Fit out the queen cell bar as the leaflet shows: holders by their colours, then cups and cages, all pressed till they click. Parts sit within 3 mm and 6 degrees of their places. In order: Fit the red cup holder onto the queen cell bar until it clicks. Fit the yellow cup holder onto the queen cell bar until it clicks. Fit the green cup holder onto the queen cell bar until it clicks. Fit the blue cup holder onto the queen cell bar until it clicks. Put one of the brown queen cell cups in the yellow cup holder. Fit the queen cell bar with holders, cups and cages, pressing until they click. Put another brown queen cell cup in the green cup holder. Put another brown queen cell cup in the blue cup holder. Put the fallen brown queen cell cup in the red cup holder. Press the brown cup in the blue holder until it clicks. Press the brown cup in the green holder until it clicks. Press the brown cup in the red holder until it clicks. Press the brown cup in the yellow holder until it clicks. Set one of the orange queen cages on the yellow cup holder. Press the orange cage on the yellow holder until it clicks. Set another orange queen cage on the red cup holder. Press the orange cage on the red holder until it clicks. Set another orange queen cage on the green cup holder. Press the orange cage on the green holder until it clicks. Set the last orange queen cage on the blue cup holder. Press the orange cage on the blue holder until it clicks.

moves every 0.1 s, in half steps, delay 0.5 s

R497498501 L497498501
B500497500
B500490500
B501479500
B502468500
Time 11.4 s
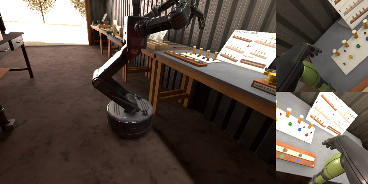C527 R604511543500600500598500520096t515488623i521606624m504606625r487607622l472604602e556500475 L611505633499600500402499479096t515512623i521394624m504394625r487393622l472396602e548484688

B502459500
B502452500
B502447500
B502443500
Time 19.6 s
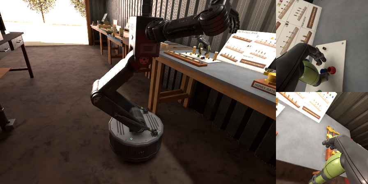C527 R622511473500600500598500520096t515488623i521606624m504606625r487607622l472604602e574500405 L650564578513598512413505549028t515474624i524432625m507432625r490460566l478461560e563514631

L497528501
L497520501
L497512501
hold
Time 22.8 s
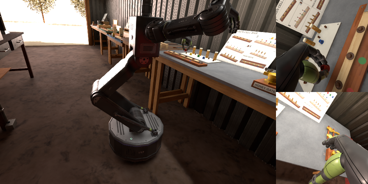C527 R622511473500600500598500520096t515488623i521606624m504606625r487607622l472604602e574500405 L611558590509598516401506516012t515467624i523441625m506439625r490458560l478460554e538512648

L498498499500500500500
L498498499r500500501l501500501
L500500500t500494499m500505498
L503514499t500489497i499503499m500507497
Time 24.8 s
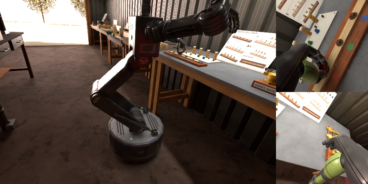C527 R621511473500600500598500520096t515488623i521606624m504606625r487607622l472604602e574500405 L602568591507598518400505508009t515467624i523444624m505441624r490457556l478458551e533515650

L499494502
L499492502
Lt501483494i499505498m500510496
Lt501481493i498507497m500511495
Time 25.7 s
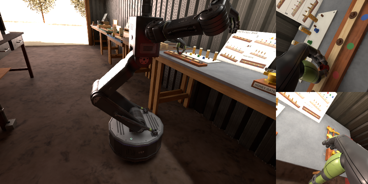C527 R622511473500600500598500520096t515488623i521606624m504606625r487607622l472604602e574500405 L602568592505598517400504508009t516466624i524443624m505440625r490457556l478458551e533515650

L500514500
L497522501t502474489i498508497
L497528501
L497530501
L497528501
L497516501
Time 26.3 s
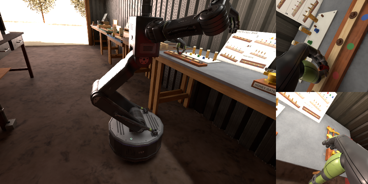C527 R621511473500600500598500521096t515488623i521606624m504606625r487607622l472604602e574500405 L602568591506598517400505508009t515466624i523444624m506441625r490457556l478458551e533516650

L497506501
L499498502
L497492501
L497492501
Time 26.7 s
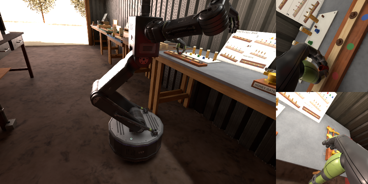C527 R621510473500600500598500521096t515488623i521606624m504606625r487607622l472604602e574500405 L603568591508598518401507508009t515467624i523445624m505441624r490457556l478458551e533516650

hold
hold
Lt501487496i499505498m500507497
Lt500501500i500501500m500501500
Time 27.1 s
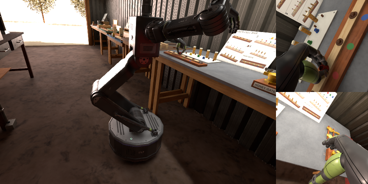C527 R621511473500600500598500520096t515488623i521606624m504606625r487607622l472604602e574500405 L602568591506598517400504508009t515466624i523444624m505441625r490457556l478458551e533516650

Lt500502500i500498500m500498500
Lt500504500i500496500m500496500
Lt500507499i500491500m500492499r500501502l500501501
Lt499507500i500490501r500502504l501502505
Lt499504500i500493501r500501503l500501503
Lm501499500r500501506l501502503
L498488499r500501505l501502503
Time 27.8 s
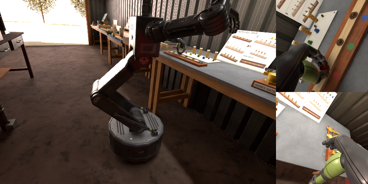C527 R622511473500600500598500520096t515488623i521606624m504606625r487607622l472604602e574500405 L602567592506598517400504508013t516468624i524442625m505439626r490457556l478458551e533516650

L500468500498498499500t500499500r500501505e497482501
L519464517496490498500l500500502e501480498
L551476544492480499500
L573488562490474498500l500500501
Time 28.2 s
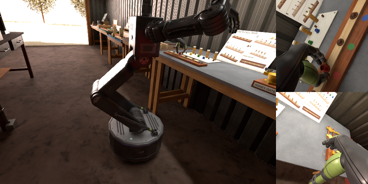C527 R621511473500600500598500520096t515488623i521606624m504606625r487607622l472604602e574500405 L602567592506598517400504508028t515475624i523432625m506432625r490459560l478460555e533515650

L581492570490472498500l500500501
L583494570488472497500
L582498568488472497500
L574500565491472496500
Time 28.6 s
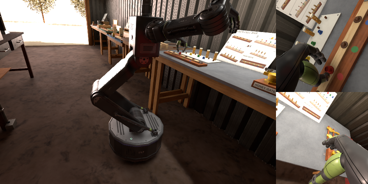C527 R621511473500600500598500521096t515488623i521606624m504606625r487607622l472604602e574500405 L604562593506599516400505505028t515475624i523432626m506432625r490460565l479462558e533513650

L565502556491476496500
L547508542493482497500
L526516524497486497500
L511516509499492497500
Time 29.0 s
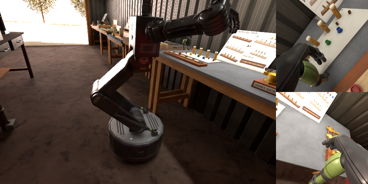C527 R622511473500600500598500520096t515488623i521606624m504606625r487607622l472604602e574500405 L621560607504600509401505484028t515475624i523432626m506432625r490460566l479461559e536513649

hold
hold
hold
hold
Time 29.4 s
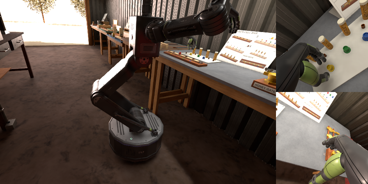C527 R622511473500600500598500520096t515488623i521606624m504606625r487607622l472604602e574500405 L636562619504600502406504467028t515474624i523432626m506432625r490460566l479461559e542515646

hold
L498498499
L499498497
hold
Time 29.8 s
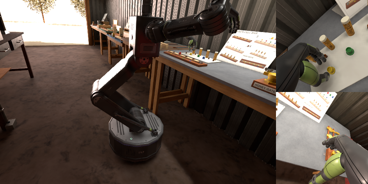C527 R621511473500600500598500520096t515488623i521606624m504606625r487607622l472604602e574500405 L637564620505600502407505463028t515474624i523432626m506432625r490460566l479461559e543516645

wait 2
L498514499
L496528498e500506500
L498532499e501506498
L498526499
L498520499
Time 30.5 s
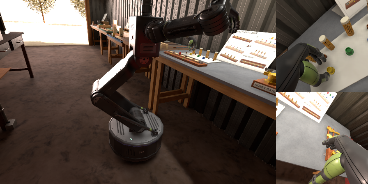C527 R622511473500600500598500520096t515488623i521606624m504606625r487607622l472604602e574500405 L638564620505600502407505463028t515474624i523432626m506432625r490460566l479461559e543516645

L498510499
L498506499
hold
hold
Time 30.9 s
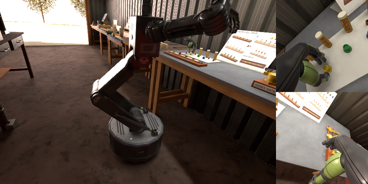C527 R622511473500600500598500520096t515488623i521606624m504606625r487607622l472604602e574500405 L637570619505600502407505463028t515474624i523432626m506432625r490460566l479461559e544517645

Lt500496500i500506500m500504501
hold
Lt500496500i500506500m500505500
Lt500496500i500506500m500506500
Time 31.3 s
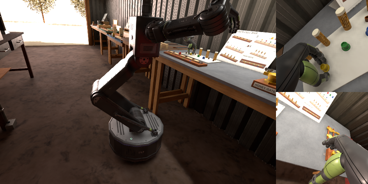C527 R622511473500600500598500520096t515488623i521606624m504606625r487607622l472604602e574500405 L637573619505600502407505463028t515474624i523432626m506432625r490460566l479461559e544518645

Li500506500m500506500
Lt500497500m500505500
Lt500498499i500502499m500501499
Lt500494498m500502498r500500498l500499498
L497494501i500501499r500500497l501499497
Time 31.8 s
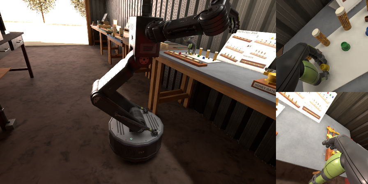C527 R622511473500600500598500520096t515488623i521606624m504606625r487607622l472604602e574500405 L637573619505600502407505463019t515471624i523437626m506436626r490460566l479461559e544518645

L497476501t500494499i499503499m500503499
L492456499r500500497l501499498
L461450494r500500497l500500498
L426456490l500500498
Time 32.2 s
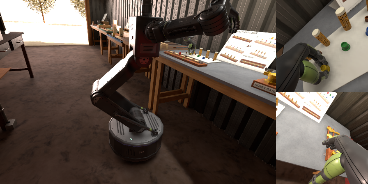C527 R622511473500600500598500520096t515488623i521606624m504606625r487607622l472604602e574500405 L637573619505600502407505463013t515470625i524442626m507440626r490460566l479461559e544518645

L401466488
L393474486r499499498l500499499
L392482484
L392484484
